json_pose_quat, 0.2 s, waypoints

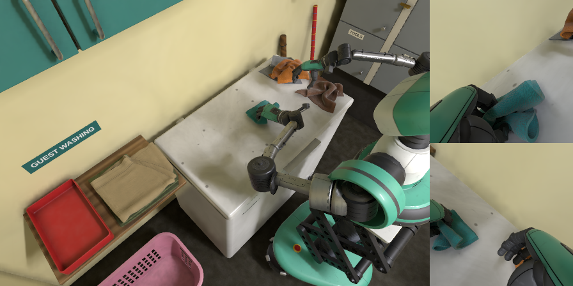R 520 -203 1001, 4 14 -99, 97 25 8, 55, tips 15 12 124, 21 82 125, 4 82 125, -13 82 121, -28 84 109. L 560 -27 870, 35 -5 -94, -94 -2 -35, 7, tips 17 -46 119, 21 -68 125, 4 -68 124, -12 -66 122, -28 -67 109. Base. Camera 60 692 1906, 44 -35 -83, -66 -75 -4
{"right": {"position": [0.520, -0.203, 1.001], "rotation": [0.027, -0.608, -0.790, -0.069], "gripper": 0.055, "thumb": [0.015, 0.012, 0.124], "index": [0.021, 0.082, 0.125], "middle": [0.004, 0.082, 0.125], "ring": [-0.013, 0.082, 0.121], "little": [-0.028, 0.084, 0.109]}, "left": {"position": [0.560, -0.027, 0.870], "rotation": [0.106, -0.698, 0.694, -0.144], "gripper": 0.007, "thumb": [0.017, -0.046, 0.119], "index": [0.021, -0.068, 0.125], "middle": [0.004, -0.068, 0.124], "ring": [-0.012, -0.066, 0.122], "little": [-0.028, -0.067, 0.109]}, "base": [0.000, 0.000, 0.000]}

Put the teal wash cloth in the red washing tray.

{"right": {"position": [0.521, -0.203, 1.001], "ring": [-0.013, 0.083, 0.121], "little": [-0.028, 0.083, 0.109]}, "left": {"position": [0.560, -0.027, 0.869], "rotation": [0.130, -0.692, 0.690, -0.169], "gripper": 0.000, "thumb": [0.021, -0.072, 0.104], "index": [0.020, -0.044, 0.117], "middle": [0.004, -0.058, 0.121], "ring": [-0.012, -0.063, 0.122], "little": [-0.028, -0.065, 0.109]}}
